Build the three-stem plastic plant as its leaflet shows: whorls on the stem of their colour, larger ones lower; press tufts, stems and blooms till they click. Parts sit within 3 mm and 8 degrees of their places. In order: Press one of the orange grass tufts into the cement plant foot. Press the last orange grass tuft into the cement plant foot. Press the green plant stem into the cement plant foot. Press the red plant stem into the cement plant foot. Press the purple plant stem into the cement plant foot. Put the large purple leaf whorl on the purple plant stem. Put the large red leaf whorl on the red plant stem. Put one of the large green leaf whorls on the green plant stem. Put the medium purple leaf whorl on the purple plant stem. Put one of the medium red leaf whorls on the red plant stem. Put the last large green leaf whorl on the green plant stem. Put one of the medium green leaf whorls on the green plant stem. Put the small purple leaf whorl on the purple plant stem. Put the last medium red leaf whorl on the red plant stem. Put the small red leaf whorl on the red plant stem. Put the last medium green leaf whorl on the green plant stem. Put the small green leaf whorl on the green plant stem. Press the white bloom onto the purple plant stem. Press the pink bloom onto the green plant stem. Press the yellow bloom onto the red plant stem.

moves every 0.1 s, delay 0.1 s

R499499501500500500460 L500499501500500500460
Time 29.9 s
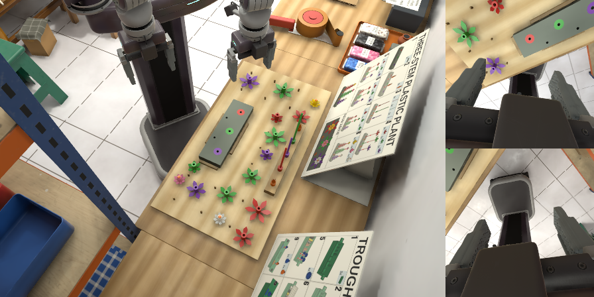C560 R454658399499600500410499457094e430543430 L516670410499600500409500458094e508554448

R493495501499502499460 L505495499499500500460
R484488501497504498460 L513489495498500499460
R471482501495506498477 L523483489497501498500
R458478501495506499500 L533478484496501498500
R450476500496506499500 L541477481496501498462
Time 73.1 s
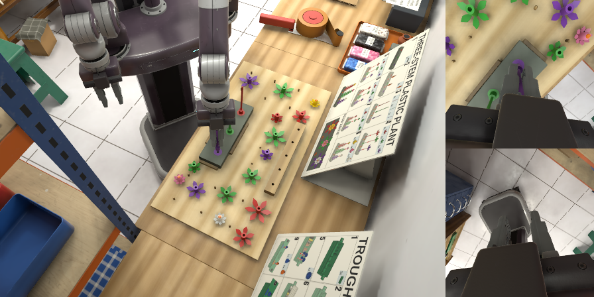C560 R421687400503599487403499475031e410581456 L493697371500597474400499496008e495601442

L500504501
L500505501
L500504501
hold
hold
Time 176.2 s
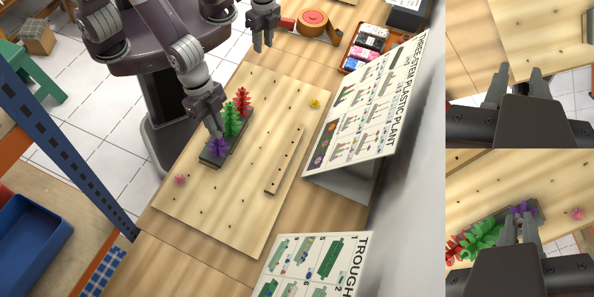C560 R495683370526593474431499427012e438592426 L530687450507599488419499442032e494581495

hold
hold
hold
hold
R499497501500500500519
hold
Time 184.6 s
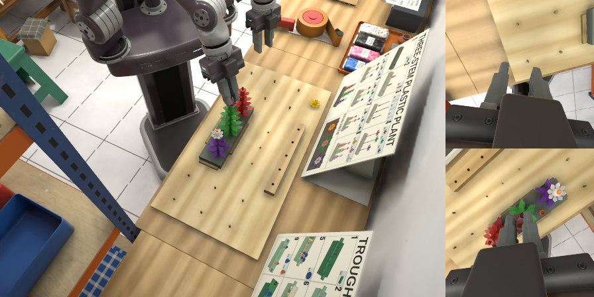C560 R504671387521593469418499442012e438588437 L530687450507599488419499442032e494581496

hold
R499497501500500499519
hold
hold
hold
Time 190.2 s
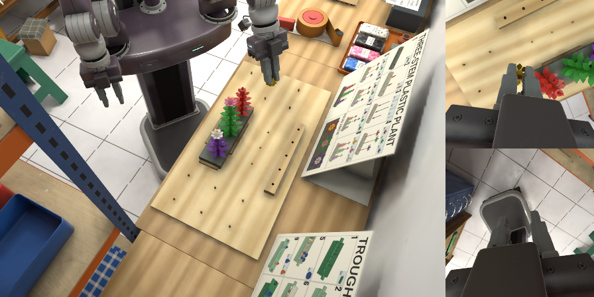C560 R422687400503599487403500475031e410581455 L530676407517592465410501457013e501581480

L461492492501515501500
L471499494501515501500
L484505497500510501500
L494507499
hold
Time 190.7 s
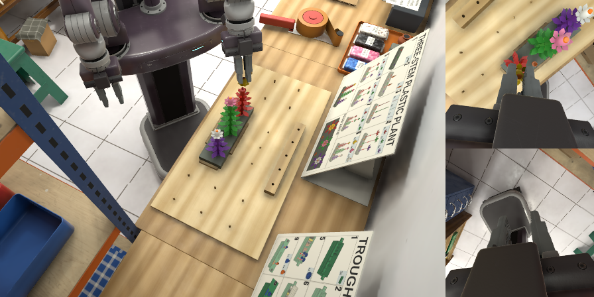C560 R421687400504599487403500475031e410581455 L512672404508593463402500479013e498580482

L500501501
hold
hold
L500501501500499500500
L500503501500498500500
L500505501
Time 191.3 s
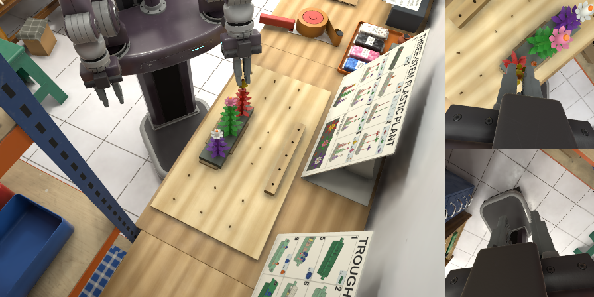C560 R421687400504599487403500475031e410581455 L512674404507593463402500480013e498581482

L500506501
hold
L500502501
hold
hold
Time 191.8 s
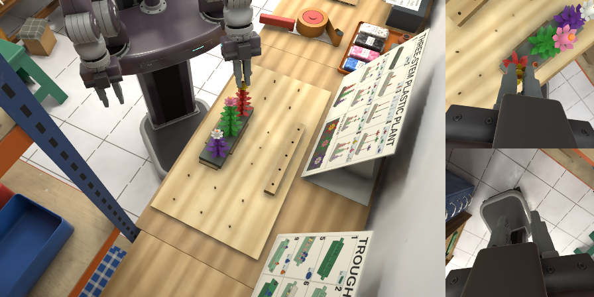C560 R422687400504599487403500475031e410581455 L512676404508593463402500479013e498581481

L500503501
L500506500
L500508500
L499510501
R500500500
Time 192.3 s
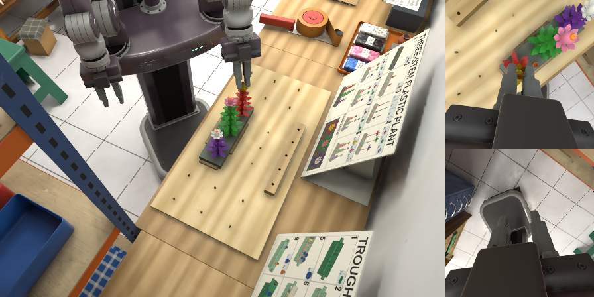C560 R421687400504599487403500475031e410581455 L512677404508592462402500479013e498581480

L500508501
L500503501
L500499501
L500497500
L500495500
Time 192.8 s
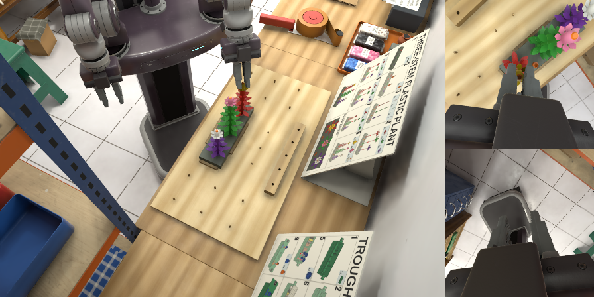C560 R421687400504599487403500475031e410581455 L512678405508592463402500479013e498581480

hold
L499496501500500500500
hold
hold
L500498501
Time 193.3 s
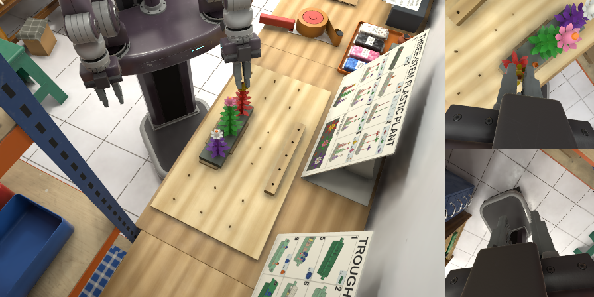C560 R421687400504599487403500475031e410581455 L512677404508593464402500479013e498581480

L500500501500500500519
hold
hold
hold
L500499502
L498495509
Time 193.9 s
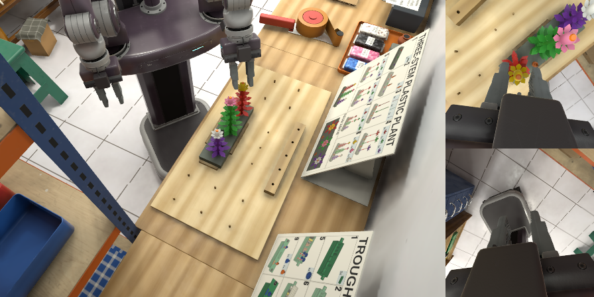C560 R421687400504599487403500475031e410581455 L512677404508593464402500479032e498581480

L496489518
L493481528
L491475535
L491472538
L491472537
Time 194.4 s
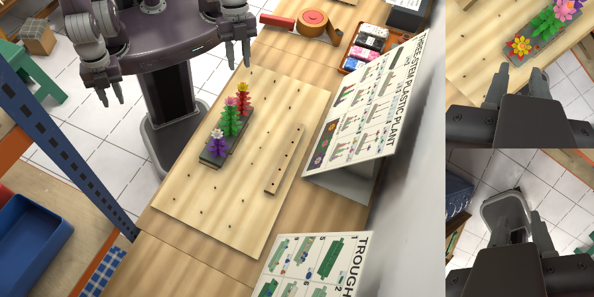C560 R421687400504599487403500475031e410581455 L509669417508593463402500479032e496580495

L492477530
L495484521e496507530
Re500501502 L498492511
hold
hold
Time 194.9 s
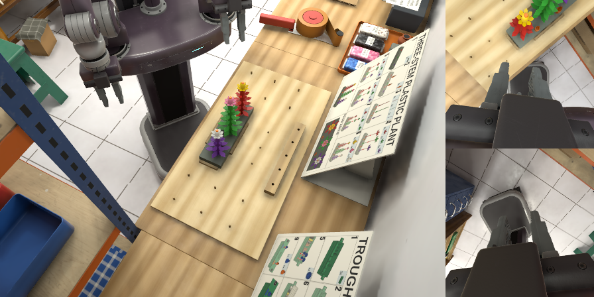C560 R421687400504599487403500475031e410581456 L506660429507593463402500479032e493582514

hold
hold
hold
hold
hold
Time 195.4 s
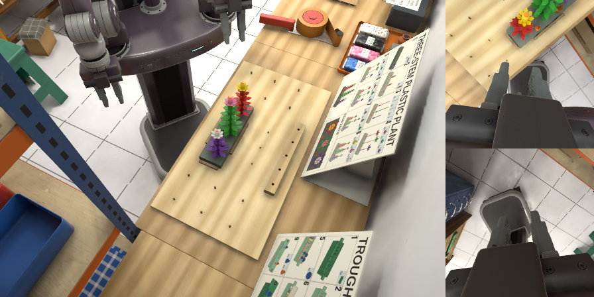C560 R421687400504599487403500475031e410581456 L506660429507593464402500479032e493581514

hold
hold
hold
hold
hold
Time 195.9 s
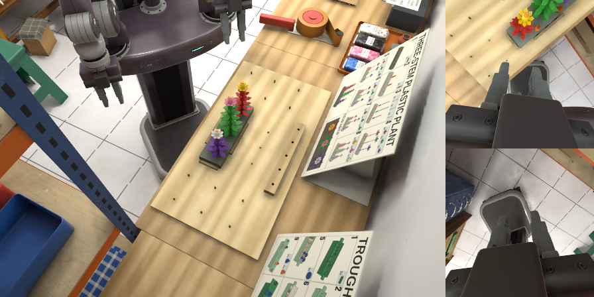C560 R421687400504599487403500475031e410581456 L506660429507593464402500479032e493581514

done
